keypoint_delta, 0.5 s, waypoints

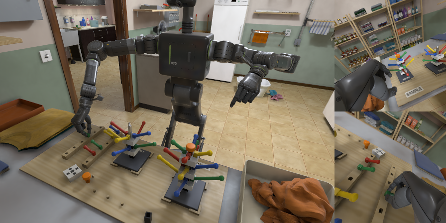R -411 588 765, 17 98 -7, -46 2 -89, 0, tips 15 35 123, 16 57 125, 7 44 67, -9 40 59, -20 38 54. L 273 332 646, -41 91 -8, 39 26 88, 18, tips 15 -24 124, 16 -70 125, 6 -44 74, -10 -40 66, -22 -39 60. Base. Camera 644, 1 50 86, 100 -2 0

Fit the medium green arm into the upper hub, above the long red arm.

R511459500498501493500500502t505535482i508464478m500500500r500500500l500501500 L500500500498499496502501504t500500500i500500500m500500500r500500500l501500499 B500500500
